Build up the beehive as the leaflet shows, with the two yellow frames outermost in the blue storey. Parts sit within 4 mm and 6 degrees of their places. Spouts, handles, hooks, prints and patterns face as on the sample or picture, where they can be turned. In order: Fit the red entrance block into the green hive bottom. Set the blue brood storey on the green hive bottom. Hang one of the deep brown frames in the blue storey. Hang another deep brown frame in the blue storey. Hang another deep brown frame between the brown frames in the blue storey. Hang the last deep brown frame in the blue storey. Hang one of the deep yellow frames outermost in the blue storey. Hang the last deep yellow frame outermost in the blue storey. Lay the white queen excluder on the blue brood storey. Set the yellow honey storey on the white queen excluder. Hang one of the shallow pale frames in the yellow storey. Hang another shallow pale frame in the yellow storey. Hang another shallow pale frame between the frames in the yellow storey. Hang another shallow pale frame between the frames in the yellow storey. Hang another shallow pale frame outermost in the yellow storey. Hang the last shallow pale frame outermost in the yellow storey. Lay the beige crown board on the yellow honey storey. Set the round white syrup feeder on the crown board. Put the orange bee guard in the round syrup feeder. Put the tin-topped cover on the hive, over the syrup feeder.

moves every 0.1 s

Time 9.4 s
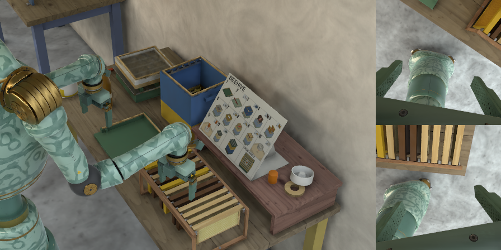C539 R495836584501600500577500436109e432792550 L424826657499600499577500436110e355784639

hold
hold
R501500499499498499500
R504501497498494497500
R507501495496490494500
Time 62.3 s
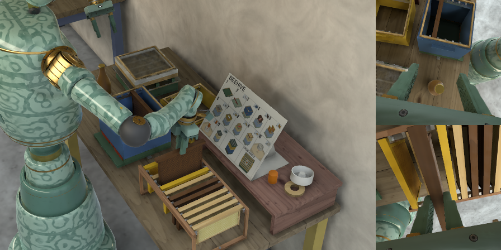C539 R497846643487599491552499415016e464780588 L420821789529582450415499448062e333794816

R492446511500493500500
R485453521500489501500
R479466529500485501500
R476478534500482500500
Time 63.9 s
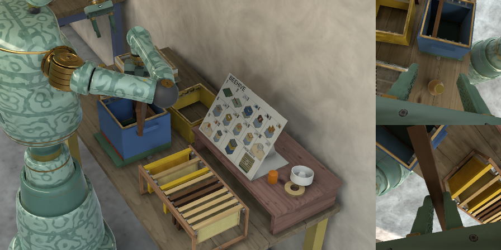C539 R459826695501599483600499498016e484781638 L420821789529582450415499448062e334794816

R475504535501481500500
R474506535501481500500
R474507536500481500500e492504546
R474507535500480500500
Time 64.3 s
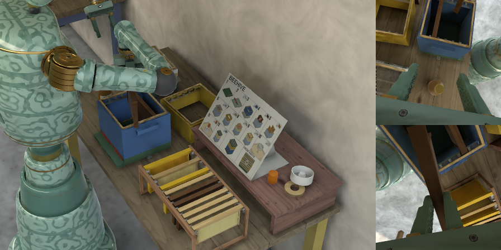C539 R449828710505599484597499526016e482783657 L420821789529582450415499448062e334794816

R475507535501481500500
R477508532501482501500
R482506525501486501500
R488504516500491500500
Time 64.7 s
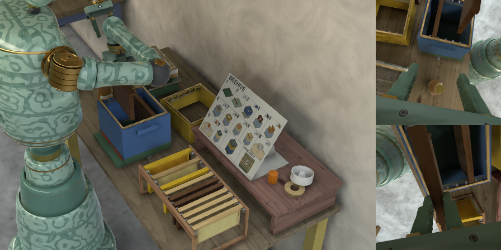C539 R439831724508599486587500549016e476787673 L420821789529582450415499448062e334794816

R495501508500496500500
hold
hold
hold
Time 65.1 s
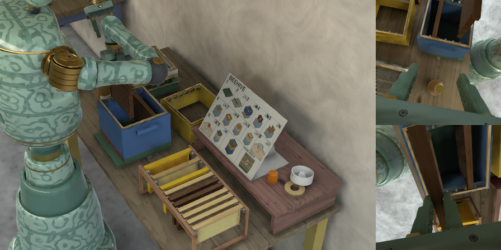C539 R438832726509599486585500553016e475787675 L420821789529582450415499448062e334794816

hold
hold
R499500499
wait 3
R500505499
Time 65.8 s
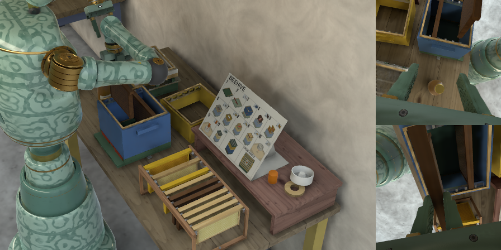C539 R438832726509599486585500552016e475787675 L420821789529582450415499448062e333794816

R500513499
R500526499499500499500
R500536499
R500543499499500498500e484539492
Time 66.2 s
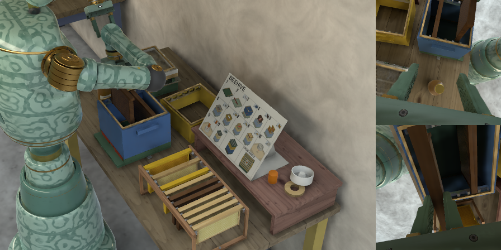C539 R438842725510598485585500552016e472795673 L420821789529582450415499448062e334794816

R500545499
R499545498499500499500
R500541498499500499500
R500531499e483525493
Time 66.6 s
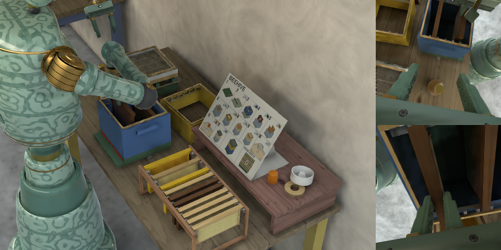C539 R438861725511598483585499552016e464811669 L420821789529582450415499448062e334794816

R500519500e487517495
R499510501
R499506502
R498508502502500501500
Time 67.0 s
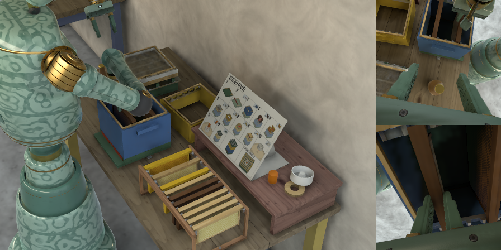C539 R438867725512598483585499552016e460816668 L420821789529582450415499448062e333794816

R500511501504500502510
R500508499503500502504
hold
hold
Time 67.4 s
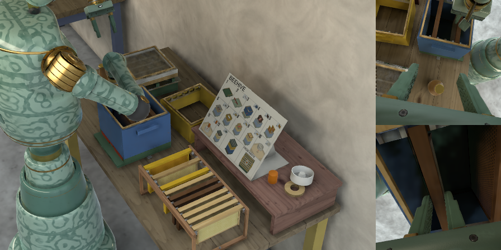C539 R438870725509599487585499552020e458819665 L420821789529582450415499448062e333794816

R500500500
hold
hold
hold
R500492499
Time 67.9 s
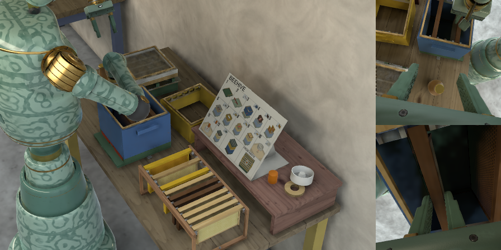C539 R438870726509599487585499552020e458819665 L420821789529582450415499448062e333794816

R502483496500502500500
R511475484500507500500
R520473471500512500500
R527479461500516500500e527483463
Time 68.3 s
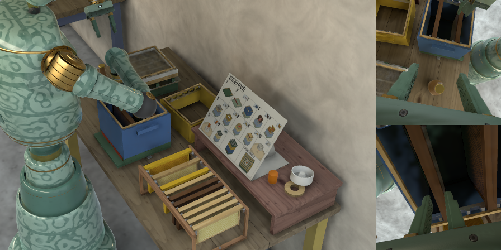C539 R442861719508599486590499544020e466813661 L420821789529582450415499448062e333794816

R529487457500519500500e521487455
R530493455499520500500e515489451
R531495455499520500500e510489449
R531498455499520500500
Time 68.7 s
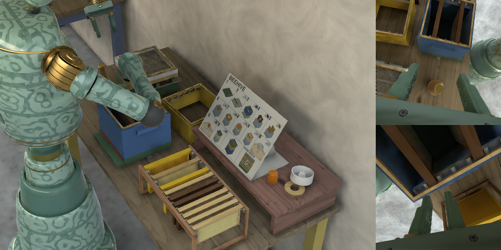C539 R455857701504599485598499518020e473808640 L420821789529582450415499448062e333794816

R531500455499519500500
R530500456500519500500
R530500456500519500500
R530500456499520500500e492487454
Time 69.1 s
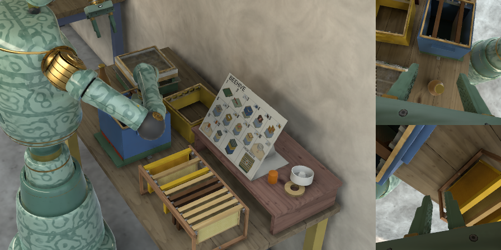C539 R467857683500599485599499490020e473802619 L420821789529582450415499448062e333794816

R530500456499519500500e490486457
R530500456500519500500e490483460
R530500456500519500500e489481463
R530500456500519500500
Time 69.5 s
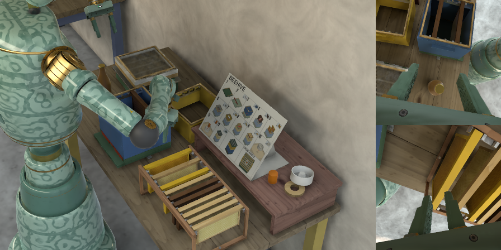C539 R480858664495599485593499463020e469796602 L420821789529582450415499448062e333794816

R530499456500519500500
R530499456500520500500
R530500457499520500500
R530500457499519500500
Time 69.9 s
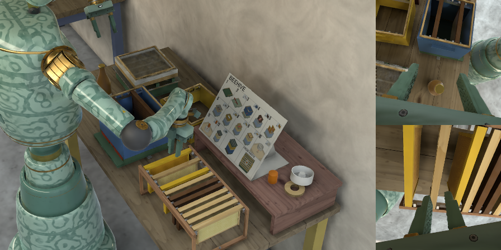C539 R493857646490599487578500438020e464787591 L420821789529582450415499448062e333794816

R530500457500519500500
R530499457500519499500
R528499460500517499500
R521499470500513500500
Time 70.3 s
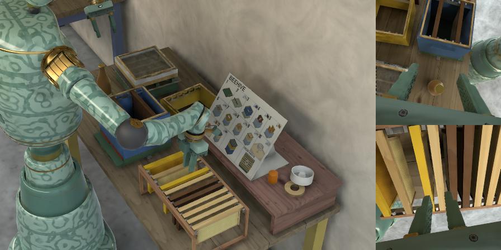C539 R505857629487599491559500419020e462782586 L420821789529582450415499448062e333794816

R514500480500509500500
R506500490
hold
hold
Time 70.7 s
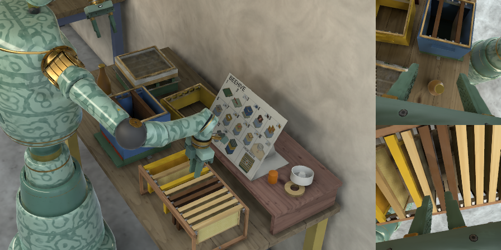C539 R509857623486599492552500415020e461781586 L420821789529582450415499448062e333794816

hold
hold
hold
R500506500
R500514500
